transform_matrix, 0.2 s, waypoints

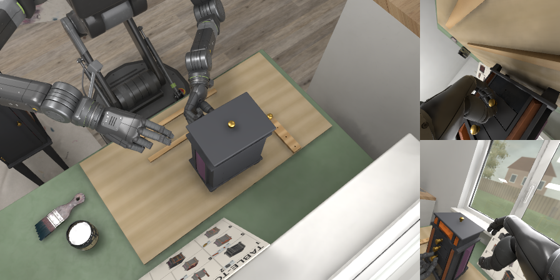R 618 -189 1088, 35 50 -79, 79 29 53, 60, tips 15 9 125, 24 84 125, 7 84 126, -10 40 66, -22 39 59. L 607 -14 896, 100 0 2, -1 93 37, 12, tips 15 -33 124, 23 -61 126, 6 -59 125, -10 -40 63, -21 -39 56. Base. Camera 1002 -327 1887, -34 26 -90, 59 80 1
right matrix: -0.497 0.794 0.349 0.618 0.816 0.293 0.498 -0.189 0.294 0.532 -0.794 1.088; gripper: 0.060; thumb: 0.015 0.009 0.125; index: 0.024 0.084 0.125; middle: 0.007 0.084 0.126; ring: -0.010 0.040 0.066; little: -0.022 0.039 0.059
left matrix: 0.021 -0.008 1.000 0.607 0.367 0.930 -0.001 -0.014 -0.930 0.367 0.023 0.896; gripper: 0.012; thumb: 0.015 -0.033 0.124; index: 0.023 -0.061 0.126; middle: 0.006 -0.059 0.125; ring: -0.010 -0.040 0.063; little: -0.021 -0.039 0.056
base: 0.000 0.000 0.000

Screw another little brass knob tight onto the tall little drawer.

right matrix: -0.498 0.793 0.350 0.619 0.816 0.292 0.499 -0.190 0.294 0.534 -0.793 1.088; thumb: 0.014 0.009 0.125; index: 0.024 0.085 0.125; little: -0.021 0.039 0.059
left matrix: 0.041 -0.021 0.999 0.608 0.750 0.661 -0.017 -0.014 -0.660 0.750 0.043 0.895; gripper: 0.000; thumb: 0.016 -0.046 0.120; index: 0.022 -0.054 0.124; middle: 0.006 -0.055 0.122; ring: -0.010 -0.040 0.061; little: -0.020 -0.040 0.055
